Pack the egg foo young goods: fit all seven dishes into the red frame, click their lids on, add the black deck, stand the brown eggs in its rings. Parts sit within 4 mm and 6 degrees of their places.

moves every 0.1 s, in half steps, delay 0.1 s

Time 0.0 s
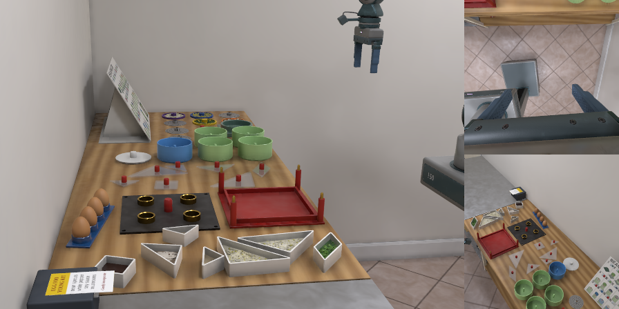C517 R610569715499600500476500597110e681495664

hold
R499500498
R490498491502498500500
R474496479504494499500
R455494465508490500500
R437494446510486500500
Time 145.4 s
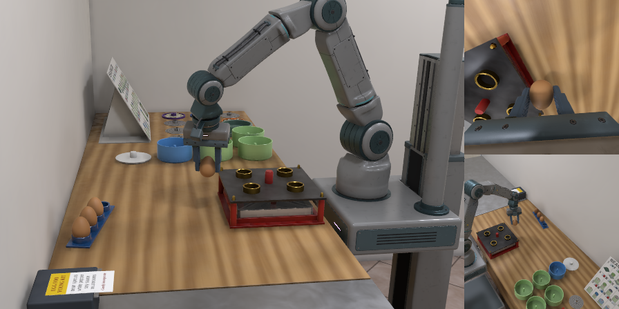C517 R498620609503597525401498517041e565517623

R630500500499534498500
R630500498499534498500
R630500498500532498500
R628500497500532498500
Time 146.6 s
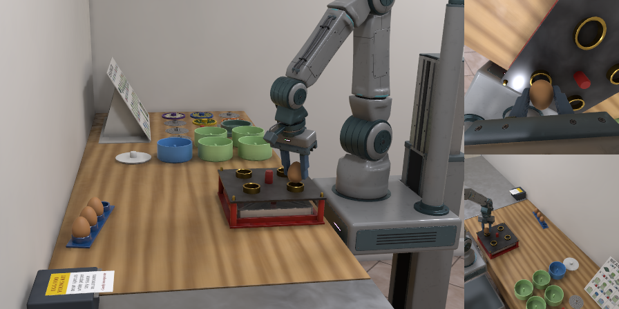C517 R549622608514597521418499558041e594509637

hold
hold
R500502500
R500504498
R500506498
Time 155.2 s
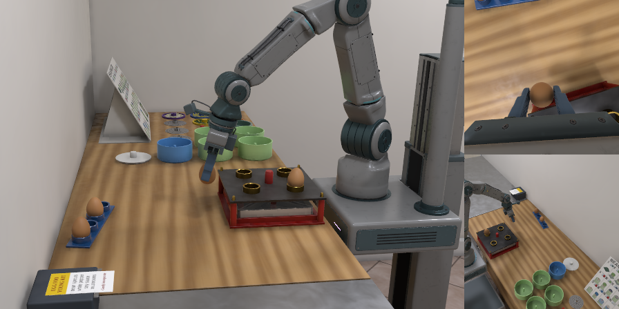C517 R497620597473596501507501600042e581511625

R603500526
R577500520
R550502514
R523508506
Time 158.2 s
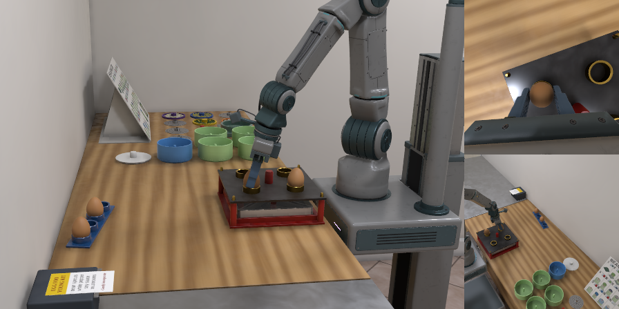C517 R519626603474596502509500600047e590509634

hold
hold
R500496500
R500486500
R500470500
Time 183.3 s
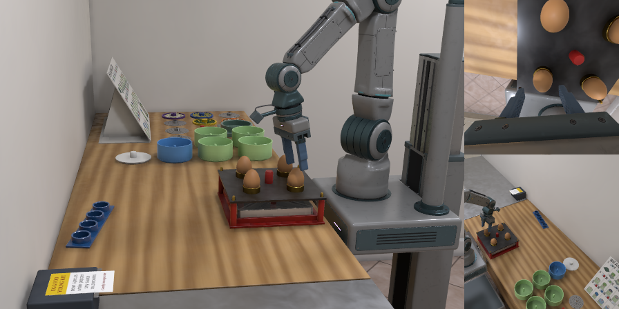C517 R549616608519598501461507592062e600509644

hold
R500508500500500500497
R500520500
R500534500500498500497
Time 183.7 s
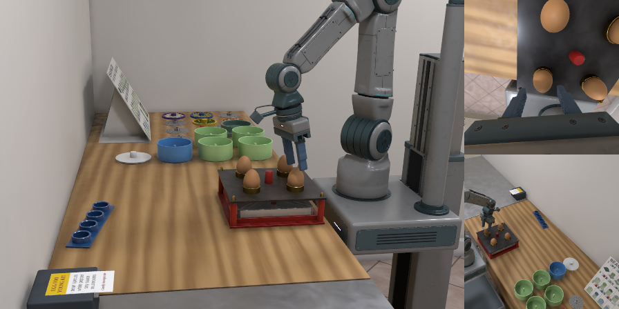C517 R549617608519598501461507592056e599508643

R500544502
R500540502
R500528500
R500514500
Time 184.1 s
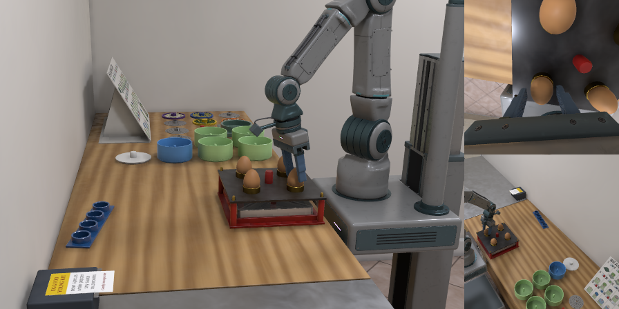C517 R549625608519598501460507591053e594509639

hold
R500500500
R500500500500500500497
hold
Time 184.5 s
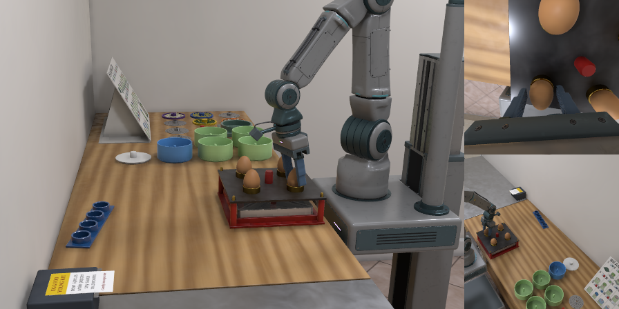C517 R549627608519598501460507591053e593509638

R500500500500500500497
hold
R500500500500500500497
hold
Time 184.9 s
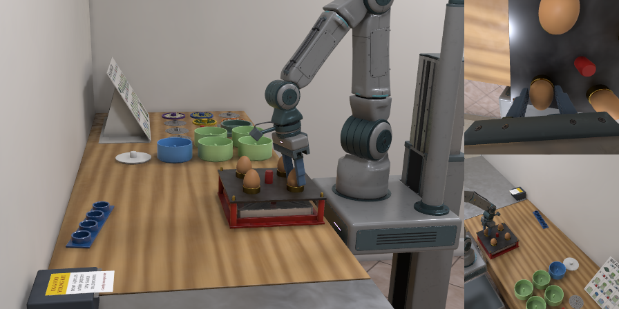C517 R549627608519598501460507591044e593509638

R500500500500500500497
hold
R500500500500500500497
hold
R500496500
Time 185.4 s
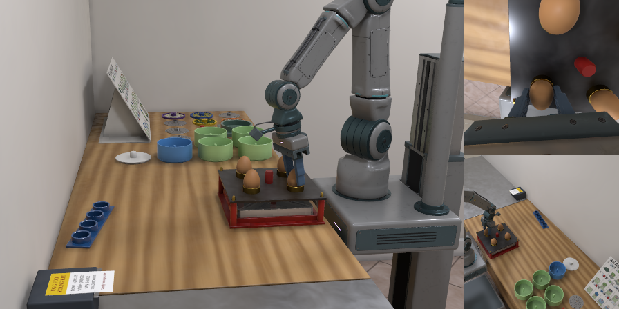C517 R549627608519598501460507591042e593509638

R500484500
R500474500
R500474500502500499500
R500480500507502497500
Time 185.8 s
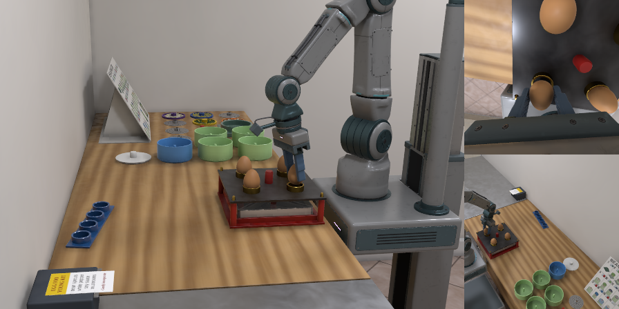C517 R549622608520598502460507591042e596508640

R500488500512500495500
R500498502514500495500
R500508500509500496500
R500510500
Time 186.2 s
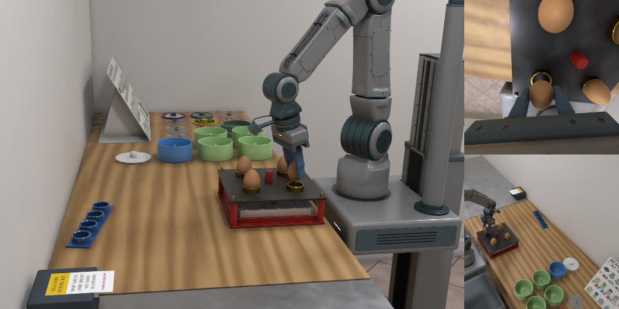C517 R549622608523597509460500592042e593509638

hold
hold
hold
R500502500
R500504500
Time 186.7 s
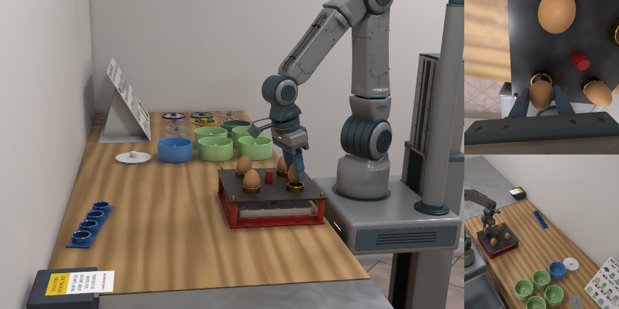C517 R549623608523597509460501592042e593509637

R500506500
R500508502
R500510502
R500510500
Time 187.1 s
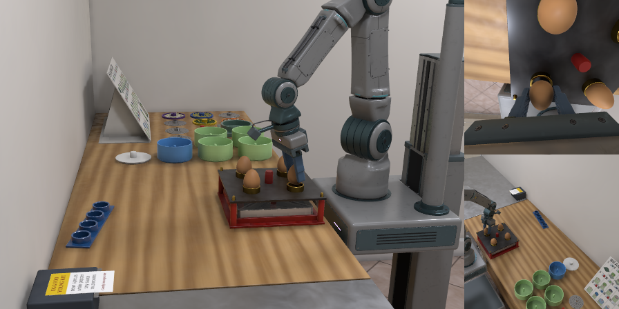C517 R549624608523597509460501592042e592509636

R500508500
R500508500
R500508500
R500510500
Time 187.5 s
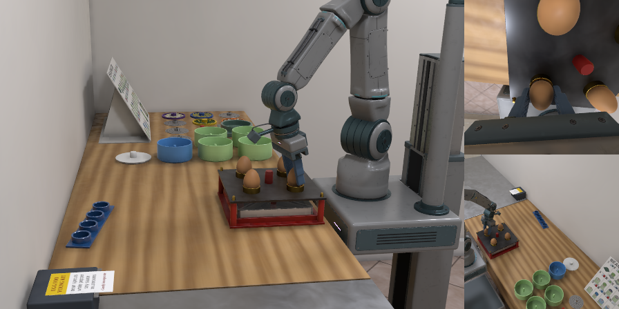C517 R549626608523597509460501592042e590509635

hold
hold
R500502500502500500510
hold
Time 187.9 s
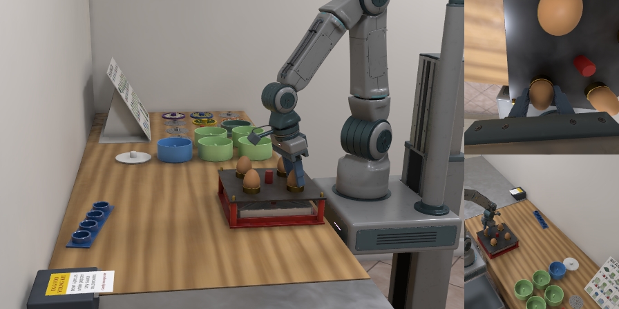C517 R549627608523597509460501592042e590509635

R500502500500500500500
hold
hold
R500494500
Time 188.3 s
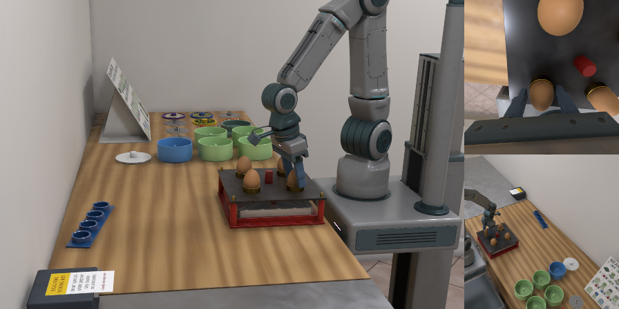C517 R549627608523597510460500592052e590509634

R500486500
R500464502
R500438500500500500540
R502418492500500500540
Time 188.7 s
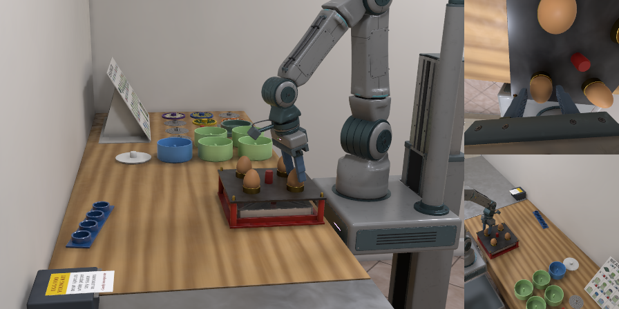C517 R549619608523597510460500592064e595509639

R504410482500500500540
R508414457500500500518
R517424426
R523446401
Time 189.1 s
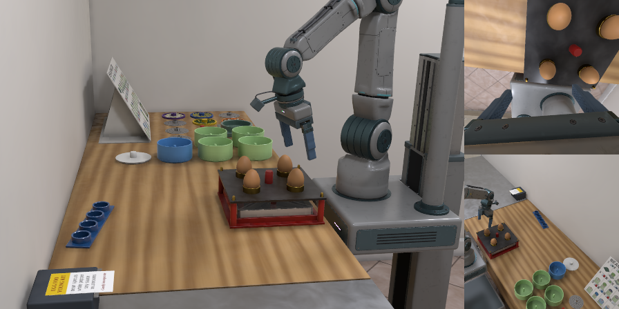C517 R551601599522597509460500592110e601508644

R527472387
R528490391
R524498405
R518500434
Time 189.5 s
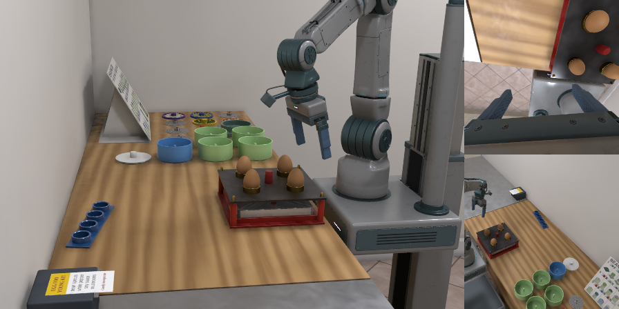C517 R557597576523597510460500592110e595509635

R509500463
R504500484
hold
hold
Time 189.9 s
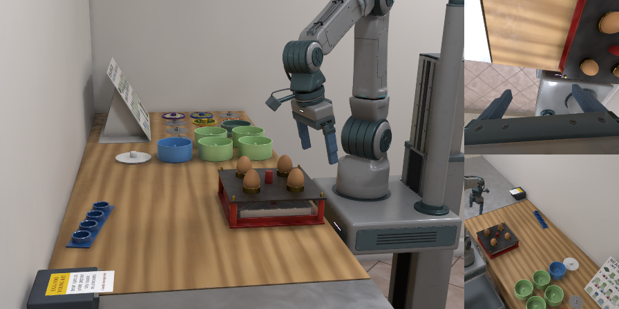C517 R558597571523597510460500592110e593509632

hold
hold
hold
hold
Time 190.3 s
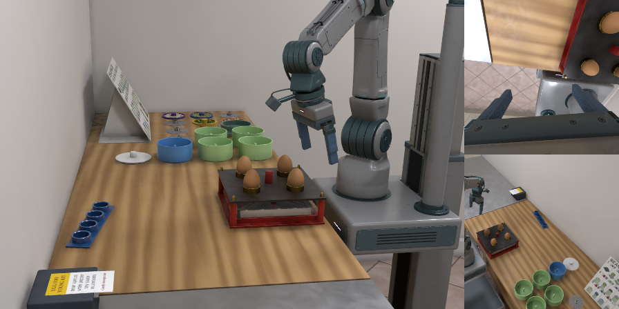C517 R558597571523597509460500592110e593509632

hold
hold
hold
hold
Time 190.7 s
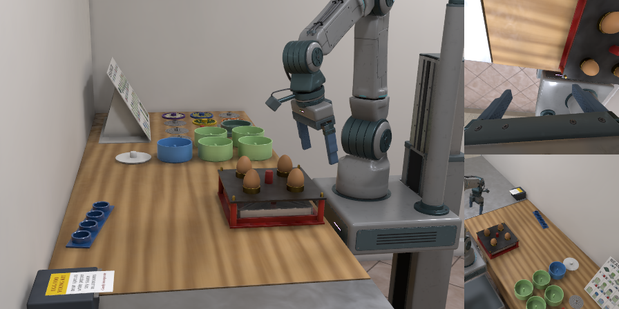C517 R558597571523597509460500592110e593509632

done
